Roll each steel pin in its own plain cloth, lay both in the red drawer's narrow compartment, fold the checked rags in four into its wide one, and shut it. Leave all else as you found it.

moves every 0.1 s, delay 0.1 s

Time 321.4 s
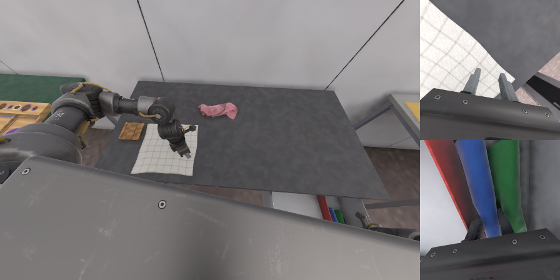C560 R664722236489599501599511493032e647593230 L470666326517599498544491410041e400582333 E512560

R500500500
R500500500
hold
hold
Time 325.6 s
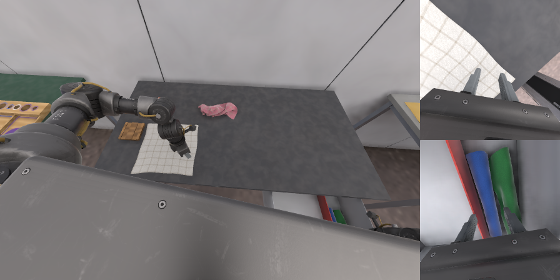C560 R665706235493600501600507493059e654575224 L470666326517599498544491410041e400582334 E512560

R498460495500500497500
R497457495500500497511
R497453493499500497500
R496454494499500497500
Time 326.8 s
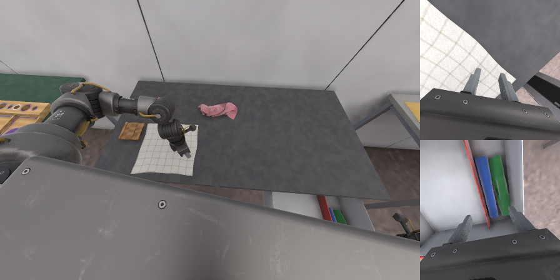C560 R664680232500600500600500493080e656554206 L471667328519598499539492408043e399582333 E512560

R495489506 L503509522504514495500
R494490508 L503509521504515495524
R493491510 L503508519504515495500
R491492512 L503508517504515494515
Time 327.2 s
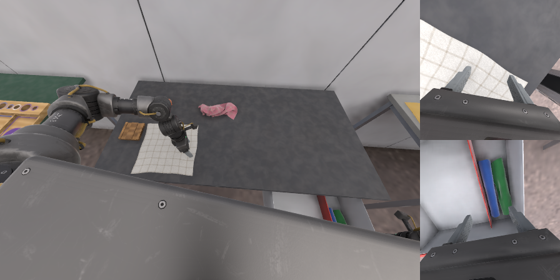C560 R662676235500600500600500493080e656552205 L472670336525597499520494402082e397584331 E512560

R490492513 L503507514504514494500
R488492514 L502507511504514494514
R488493516 L502506508504514495500
R487495518500496500491 L501505505503511496500
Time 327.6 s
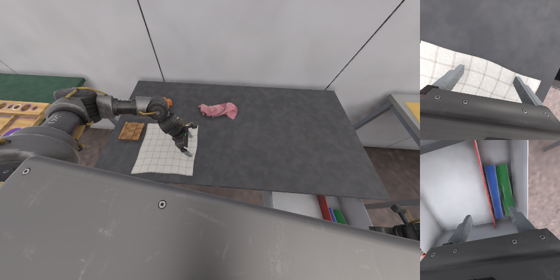C560 R657673241500600500600500493080e656552205 L473673340532595499500498400110e395585330 E512560

R485495522500490500500 L501505503502506497500
R482495527500485500483 L500505501
R478495534500483500500 L500505501500500500500
R474496540500483500492 L500505501
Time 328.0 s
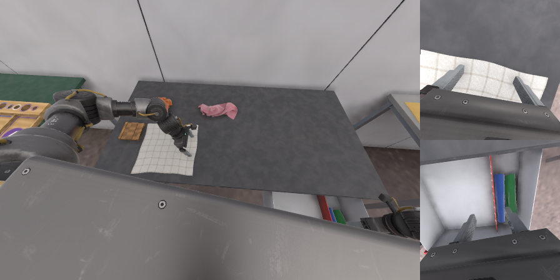C560 R651671251500600500600500510063e657555211 L473675341534594498495500400110e394586329 E512560

R472496546500483500500 L500505501
R471497549500483500491e501516543 L500504500
R470496553500483500500e500513549 L500503500
R470496553500483500492e497513552 L500503501
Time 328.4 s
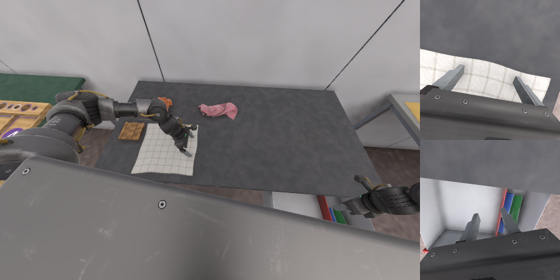C560 R639670269500600500595500532046e658560226 L473677342534594498495500400110e395587329 E512560

R471497554499483500500 L500504501
R474498552499483500492
R477499550500483500500 L500503500
R481499546500483500500
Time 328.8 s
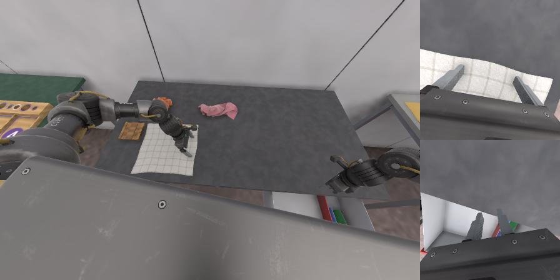C560 R629669289500600500585500553030e655565246 L473678342534594498495500400110e395587329 E512560

R483500543500483500500 L500502500
R485500542500483500500 L500501500
R486500541500483500500 L500502500
R487499541501482500497 L500502499
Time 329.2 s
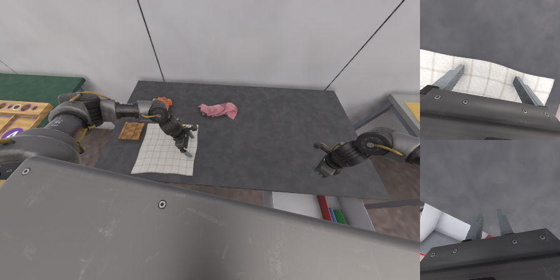C560 R623669306500600500571500571030e649568261 L473679342534594498495500400110e395588329 E512560

R488500540500482500500e482500536 L500502499
R489500539500483500500e481500535
R489499539500483500500e480498534 L499501500
R490500538501483500500 L499502500
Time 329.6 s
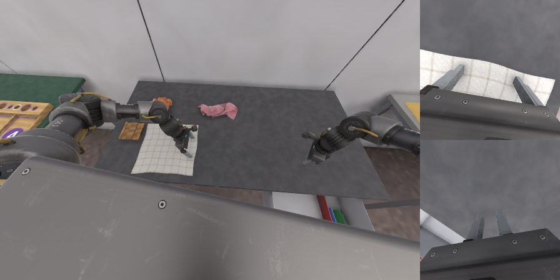C560 R619669321500600499552501586027e642568275 L474679342534594498495500400110e395588329 E512560

R492499539501483499500
R493500538500483499497
R494499538500483500500
R496499530500487500500
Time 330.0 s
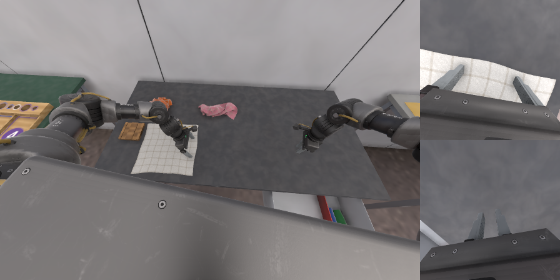C560 R616669337500600499530501595024e632568287 L473680342534594498495500400110e395588328 E512560

R498500516501493500500
R500500504
hold
hold
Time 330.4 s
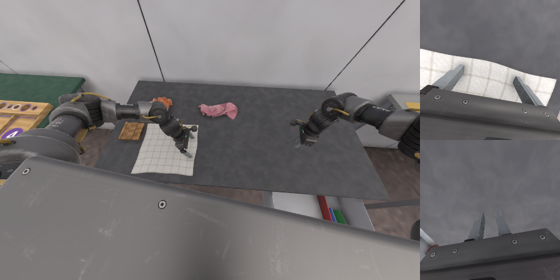C560 R616669341500600500524500597024e630568290 L473680342534594498495500400110e395588329 E512560

L500502500
hold
L500502500
hold
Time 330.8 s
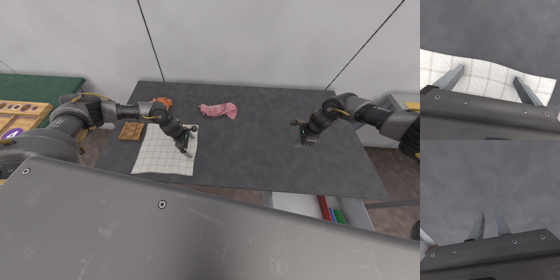C560 R616669341500600500525500597024e630568290 L474680342534594498495500400110e396588328 E512560

hold
L505502499e505499503
L512501498
L518501497500501499500
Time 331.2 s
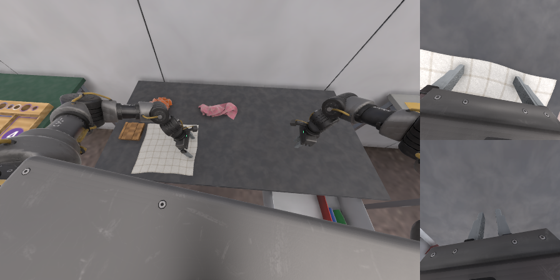C560 R616669341500600500525500597024e630568290 L475680342534594498495500400110e397588330 E512560

L522501497500501498500
L523501497500500497500
L525501496500500497500
L525501496500500497500
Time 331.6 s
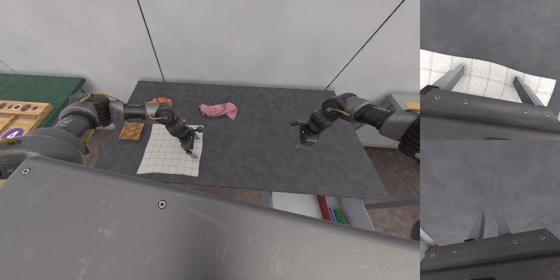C560 R616669341500600500525500597024e630568290 L483680340537593498495500400110e402590331 E512560

L527501496500500497500
L528501496500500497500
L530501495500501497500
L532501495500501497500
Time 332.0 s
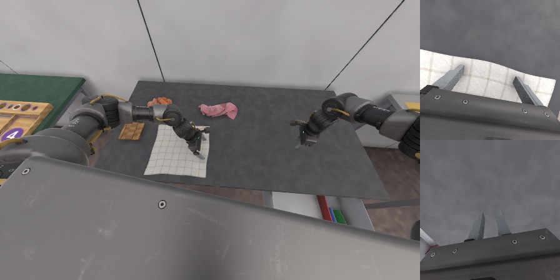C560 R616669341500600500525500597024e630568290 L494680339540592498494500400110e409593332 E512560

L534501495500500497500e524506504
L535501495500500497500
L536501495500500497500
L538501494500500497500
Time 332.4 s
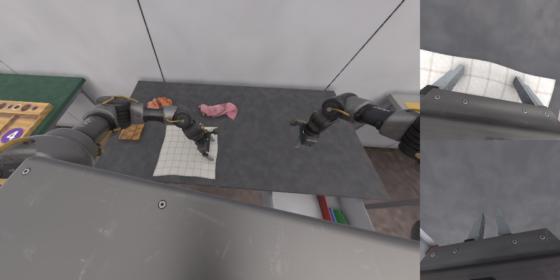C560 R616669341500600500525500597024e630568290 L507680337544590497494500400110e418596333 E512560

L540501494500500497500
L541501493500501497500
L543501493500501497500
L544502493500500497500e536506499
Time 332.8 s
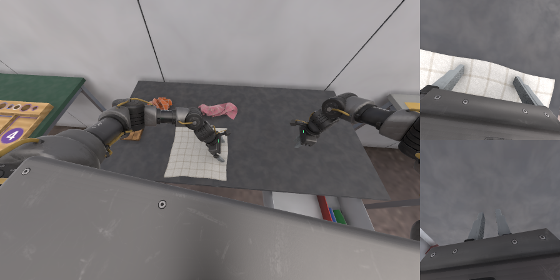C560 R616669341500600500525500597024e630568290 L522680335547588497493500400110e430599333 E512560

L546502493500500497500
L548502493500500497500
L550502492500500497500
L551502492500500497500
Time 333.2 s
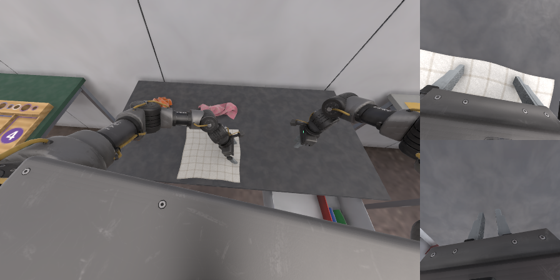C560 R616669341500600500525500597024e630568290 L540679332551586496493500400110e445601332 E512560

L550502492500501497500
L534502495
L516502497500500499500
hold
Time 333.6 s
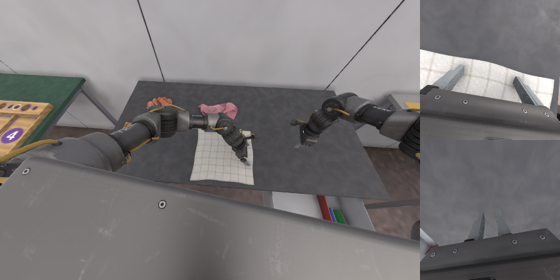C560 R615669341500600500525500597024e630568290 L553679330553585496492500400110e457602329 E512560

hold
L497494501
L494487502e493491507
L492483504
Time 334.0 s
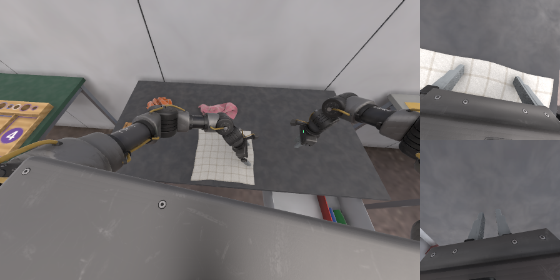C560 R616669341500600500525500597024e630568290 L552677330553585496492500400110e456601329 E512560

R499500500 L489486505500500501489
R496500501500499500500 L483492507500500504500
R492500503500497500500 L478495510500500507479
R486500506500497500500 L471498516501500510500
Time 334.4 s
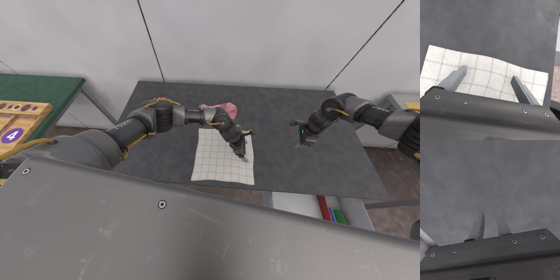C560 R614669341500600500523500597024e629569291 L546674333549587496492500400088e452597333 E512560

R479501509500497500500 L466498519501500511489
R472501512500497500500 L459499523501500511500
R467501514500496500500 L454499526500500510489
R462500516500496499500 L450499529500500510500e481481512
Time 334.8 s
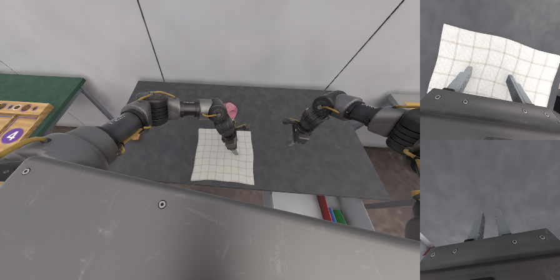C560 R604670345500600500519500598024e623570296 L531673341536593497492500400066e447592336 E512560

R460501517500497499500 L449499531500500511489
R459501518500497500500 L449499531501500511500
R458502518500497500497e465502523 L450500531501500511490
R458502518500497500500 L451500530501500511500
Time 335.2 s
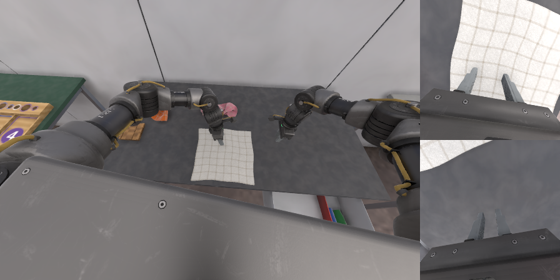C560 R589670352500600500515500599022e611571304 L512673353523597498493500400045e440585340 E512560

R458502518500497500500 L454499528501500510489
R461502517500497500500 L458499526501499510500
R464502515500496500500 L464500523501499511489
R470502512500496500500 L471500519501500511500
